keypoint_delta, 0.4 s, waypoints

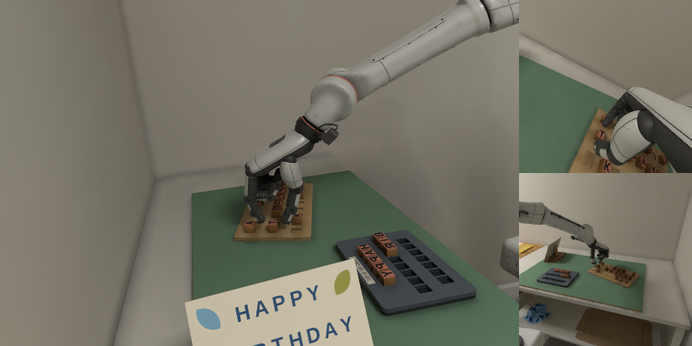R -3 370 749, -4 100 1, -99 -4 14, 18, tips 22 39 176, 21 94 178, 9 62 105, -14 58 94, -31 55 84. Base. Camera 431, -3 34 94, 100 9 0

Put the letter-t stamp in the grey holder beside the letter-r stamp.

R498513502491499501507500499t500506500i500494500m500500500r500500499l500500500 B500500500
